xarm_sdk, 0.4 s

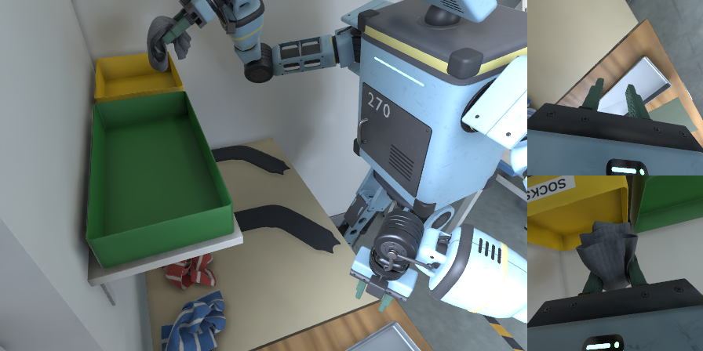R 593 -273 1312, 83 0 -56, 1 100 1, 37. L 319 317 912, -1 0 -100, -57 82 1, 40. Base. Camera 669 553 1553, -29 -71 -65, -93 36 1
right.set_servo_cartesian([593.1, -272.8, 1311.8, 178.6, 56.1, 178.4])
right.set_gripper_position(282)
left.set_servo_cartesian([318.6, 316.9, 912.1, 179.6, -0.1, -144.9])
left.set_gripper_position(311)
base.move(0.0, 0.0, 0.0)

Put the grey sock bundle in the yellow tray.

right.set_servo_cartesian([596.1, -276.3, 1312.7, 178.9, 55.7, 178.7])
right.set_gripper_position(281)
left.set_servo_cartesian([318.6, 317.0, 912.1, 179.6, -0.1, -144.9])
